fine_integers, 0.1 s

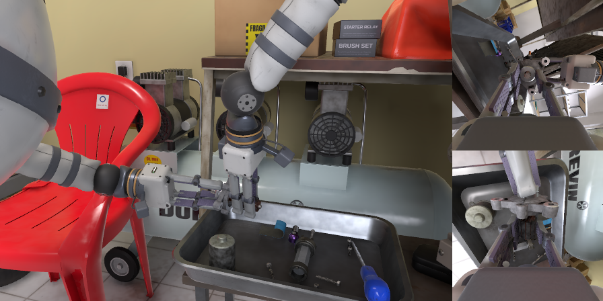R 407 -200 119, 32 2 -95, 93 -20 31, 30. L 416 -125 122, 12 -99 -5, -30 -9 95, 29. Camera -196 -334 411, 92 27 -30, 28 -96 0
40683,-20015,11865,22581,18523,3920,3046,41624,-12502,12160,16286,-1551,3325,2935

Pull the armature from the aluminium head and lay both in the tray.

40599,-20506,11815,22571,18541,3998,2076,41630,-12570,12179,16270,-1506,3313,0
